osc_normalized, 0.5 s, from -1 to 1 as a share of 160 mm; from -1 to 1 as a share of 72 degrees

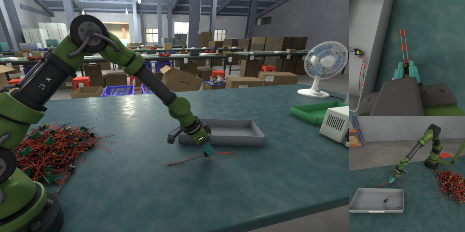R 500 -269 787, 40 -37 -84, -68 -73 0, 16. Camera -55 -455 1175, 78 48 -40, 52 -85 0

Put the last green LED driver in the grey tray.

[0.298, 0.021, 0.452, -0.002, 0.005, -0.064, 0.76]
